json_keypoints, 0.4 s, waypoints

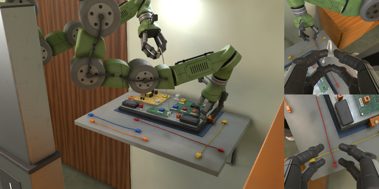R 433 -407 135, 8 25 -96, 96 -29 0, 30, tips 19 -23 147, 18 23 147, -18 23 147, -18 -23 147. L 418 -175 349, -34 -55 -76, -85 53 0, 6, tips 18 9 145, 18 -13 145, -18 -4 145, -18 4 145. Base. Camera -490 -776 618, 74 55 -38, 59 -81 0
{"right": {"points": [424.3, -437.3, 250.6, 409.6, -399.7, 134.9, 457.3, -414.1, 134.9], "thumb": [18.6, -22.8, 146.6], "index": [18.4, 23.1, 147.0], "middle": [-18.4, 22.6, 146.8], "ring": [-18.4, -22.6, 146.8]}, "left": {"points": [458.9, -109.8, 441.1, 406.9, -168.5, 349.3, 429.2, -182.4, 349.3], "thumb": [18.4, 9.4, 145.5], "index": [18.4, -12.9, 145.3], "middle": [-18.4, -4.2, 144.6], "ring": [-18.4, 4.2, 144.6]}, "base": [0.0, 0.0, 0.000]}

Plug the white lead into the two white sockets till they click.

{"right": {"points": [424.3, -437.3, 250.7, 409.4, -399.7, 134.9, 457.4, -414.2, 134.9], "thumb": [18.6, -23.5, 146.6], "index": [18.4, 23.7, 147.0], "middle": [-18.4, 22.5, 146.9], "ring": [-18.4, -22.4, 146.8]}, "left": {"points": [458.9, -110.0, 441.2, 409.5, -170.3, 349.4, 426.4, -180.9, 349.4], "thumb": [18.4, -29.5, 116.6], "index": [18.4, 41.5, 89.7], "middle": [-18.4, 44.3, 92.9], "ring": [-18.4, -44.3, 92.9]}, "base": [0.0, -0.1, 0.000]}
